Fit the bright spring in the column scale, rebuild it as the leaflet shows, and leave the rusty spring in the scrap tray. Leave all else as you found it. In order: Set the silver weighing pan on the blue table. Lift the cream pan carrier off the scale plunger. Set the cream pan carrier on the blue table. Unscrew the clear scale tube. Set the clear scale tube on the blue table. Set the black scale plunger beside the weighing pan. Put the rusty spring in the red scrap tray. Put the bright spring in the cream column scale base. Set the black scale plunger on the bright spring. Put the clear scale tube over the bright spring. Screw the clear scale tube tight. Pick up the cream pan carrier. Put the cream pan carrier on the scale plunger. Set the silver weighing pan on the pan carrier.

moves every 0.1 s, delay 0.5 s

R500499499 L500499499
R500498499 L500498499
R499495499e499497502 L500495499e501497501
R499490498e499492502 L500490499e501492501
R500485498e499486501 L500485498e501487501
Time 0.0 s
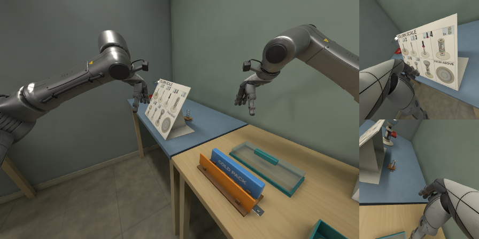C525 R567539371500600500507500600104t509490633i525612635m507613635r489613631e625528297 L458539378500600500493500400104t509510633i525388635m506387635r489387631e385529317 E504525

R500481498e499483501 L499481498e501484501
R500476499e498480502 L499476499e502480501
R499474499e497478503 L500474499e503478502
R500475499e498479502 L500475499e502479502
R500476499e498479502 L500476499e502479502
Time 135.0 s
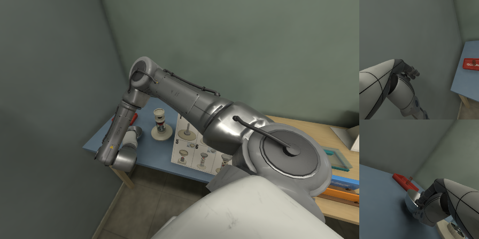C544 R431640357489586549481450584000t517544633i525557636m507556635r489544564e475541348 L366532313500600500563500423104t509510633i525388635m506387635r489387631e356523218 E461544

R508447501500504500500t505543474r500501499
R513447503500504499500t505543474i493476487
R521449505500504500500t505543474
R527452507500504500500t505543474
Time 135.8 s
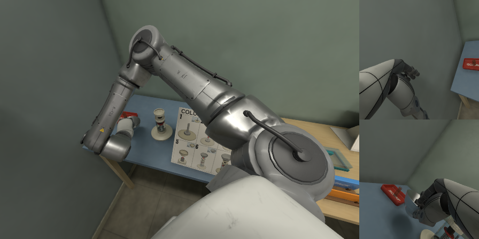C544 R435611358492586550486450585000t517543633i526557635m507556635r489546560e485516350 L366532313500600500563500423104t509510633i525388635m506387635r489387631e356523218 E461544

R541463510501504500500t505543474
R542468510500504499500t505543474
R539488509500504499500t505543474
R533510508500504500500t505543474
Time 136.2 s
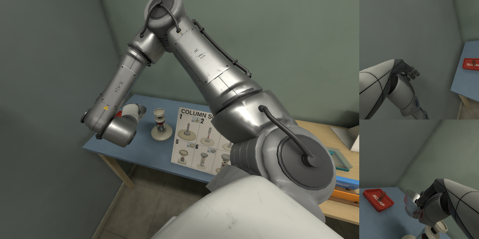C544 R448595361494587550490450586000t517543633i526557636m507556635r489546560e500501353 L366532313500600500563500422104t509510633i525388635m506387635r489387631e356523218 E461544

R519523506500504500500t505543474i493476487
R508524503t505542474
R501515499t505543474
R501504498501501499500t505543474m497478485
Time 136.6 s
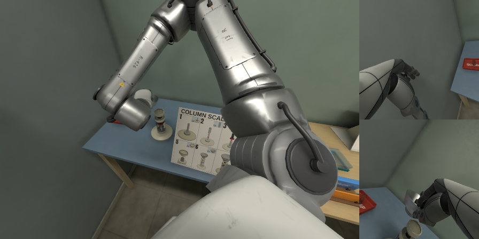C544 R464582366497587550495450586000t517543633i526557636m507556635r489546560e518492354 L366532313500600500563500422104t509510633i525388635m506387635r489387631e356523218 E461544

Rt505542474
Rt505542474
R501500500t505542474
R501504501t505542474
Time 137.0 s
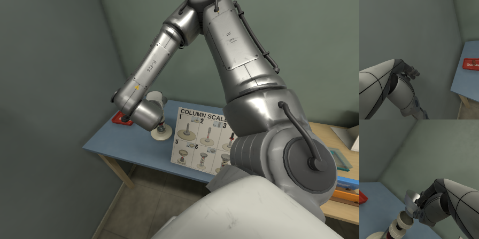C544 R471590367499587550498450587000t517543633i526557636m507556635r489546560e517498357 L366532313500600500563500423104t509510633i525388635m506387635r489387631e356523218 E461544

R501508502t505542474
R501509501t505542474
R501507500t505542475
R501506499t505542475
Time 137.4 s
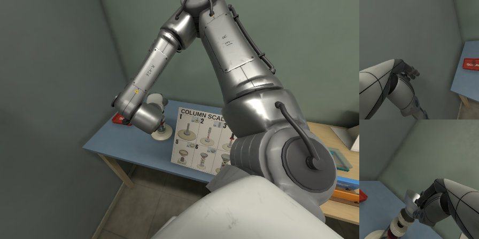C544 R471590367500586550499450586000t517543633i526557636m507556635r489546560e516498357 L366532313500600500563500423104t509510633i525388635m506387635r489387631e356523218 E461544

R501505499t505542475
Rt505542475
Rt505542475
Rt505542475
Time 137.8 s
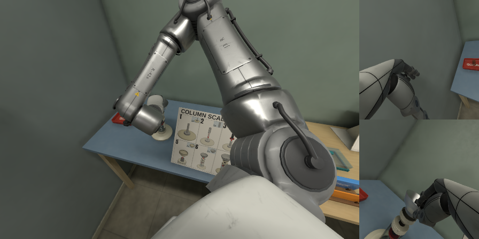C544 R471594368500586550499450586000t517543633i526557636m507556635r489546560e514501358 L366532313500600500563500423104t509510633i525388635m506387635r489387631e356523218 E461544

Rt505542475
Rt503533483i495482491m498483489
Rt501512496i498494498m499494497
Rt500499500i501500500m501500500
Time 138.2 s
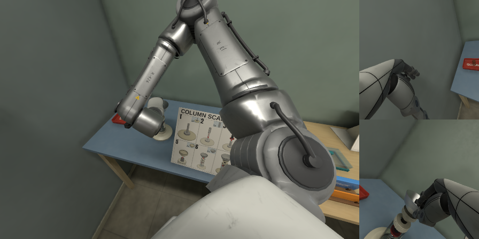C544 R471596368500586550499450586000t517543633i526557636m507556635r489546560e514502359 L366532313500600500563500423104t509510633i525388635m506387635r489387631e356523218 E461544

Ri501500500m501501500
Ri500500499
Rt500500499i500501499m499501499
Rt500498499i500503499m500503499
Rt499494500i500508500m500508500r500499503
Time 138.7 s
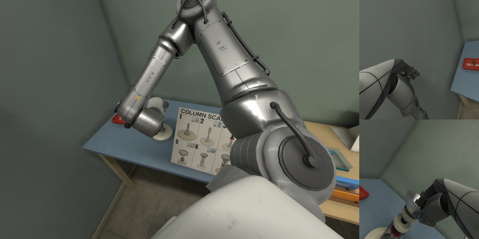C544 R471596368500586550499450586000t517542634i526558636m507557636r489546560e514502359 L366532313500600500563500423104t509510633i525388635m506387635r489387631e356523218 E461544

Rt498491500i499510500m500510500r500499506
Rt498490500i500510500m499511500r500499507
Rt499492500i500508500m499508500r500499506
Rt499496500m500505500r500499505
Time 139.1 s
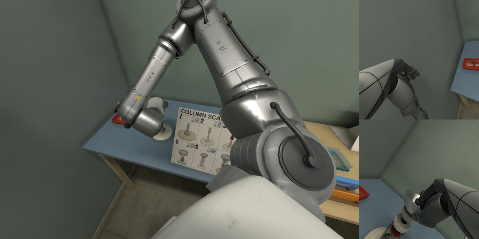C544 R471596368500586550499450586003t517540633i526560635m507559635r489546560e513502359 L366532313500600500563500423104t509510633i525388635m506387635r489387631e356523218 E461544

Rt500499501r500499503
Rr500499502
R501498499
R501489498500500501500
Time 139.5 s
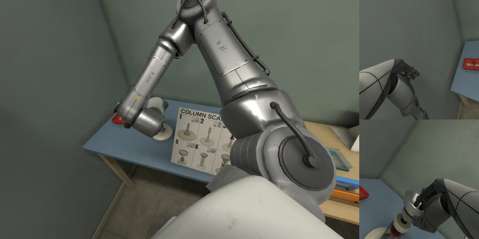C544 R471596368500586550499450586027t515529633i526572635m507572635r489545568e513502359 L366532313500600500563500423104t509510633i525388635m506387635r489387631e356523218 E461544

R502478497499499501500t500498500i500501500m500501500
R502466495495499501500t499495500i500505500m500505500
R502457494490500500500t499492500i500508500m500508500
R503454494485500499500t498490499i500510500m500510500
R504458493483500499500t498489499i500510500m500510500
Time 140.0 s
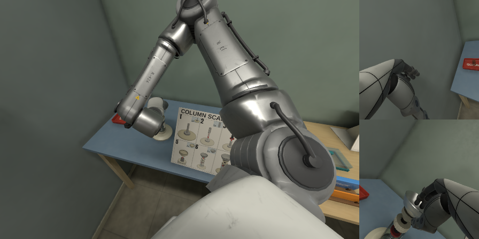C544 R471595368500586550499450586030t515528634i526574635m507574635r489543571e514501358 L366532313500600500563500423104t509510633i525388635m506387635r489387631e356523218 E461544

R510473485482500500500t498489500i500510500m500511500
R516489476481500500500t498490500i500510500m500511500
R520503472482500500500t498490500i500511500m500511500
R520509472483500500500t498490500i500511500m500510500
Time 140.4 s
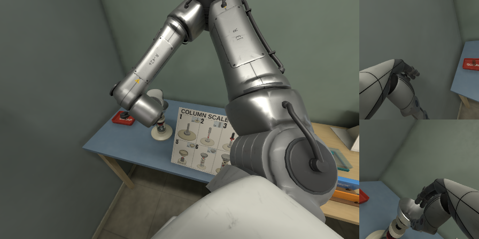C544 R471581366499591542499458591043t514521634i526581635m507581635r489543571e531489354 L366532313500600500563500423104t509510633i525388635m506387635r489387631e356523218 E461544

R517509477486500499500t498489500i500510500m500510500
R512507483490500499500t498489500i500510500m500510500e514505501
R507504490494500500500t499491499i499506500m500510500e507502499
Ri500505499
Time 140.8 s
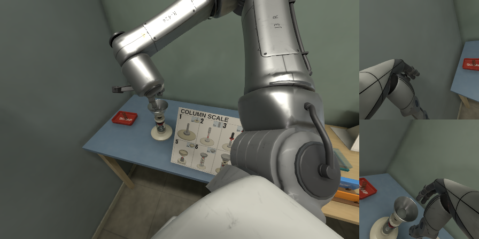C544 R475572358499598518498482598070t512508634i526594635m507595635r489543571e548487353 L366532313500600500563500423104t509510633i525388635m506387635r489387631e356523218 E461544

hold
R501500499i500502500
hold
hold
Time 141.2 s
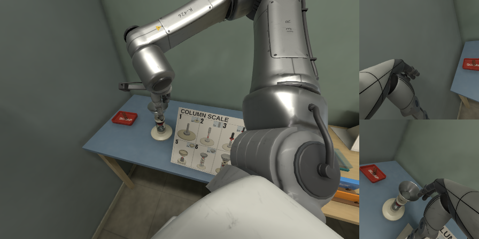C544 R481575349499600501498499600102t509492633i526610635m507610635r489543571e554489353 L366532313500600500563500423104t509510633i525388635m506387635r489387631e356523218 E461544

hold
hold
hold
hold
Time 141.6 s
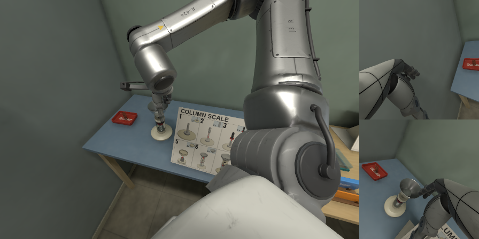C544 R481576348499600500498500600104t509490633i526613635m507613635r489543571e555489353 L366532313500600500563500423104t509510633i525388635m506387635r489387631e356523218 E461544

hold
hold
hold
hold
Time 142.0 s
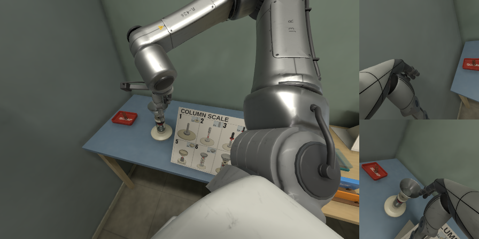C544 R481576348499600500498500600104t509490633i526612635m507613635r489543571e555489353 L366532313500600500563500423104t509510633i525388635m506387635r489387631e356523218 E461544

hold
hold
hold
hold
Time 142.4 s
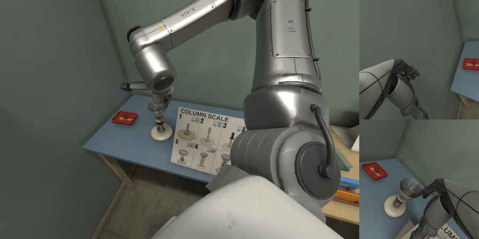C544 R481576348499600500498500600104t509490633i526612635m507613635r489543571e555489353 L366532313500600500563500423104t509510633i525388635m506387635r489387631e356523218 E461544

done
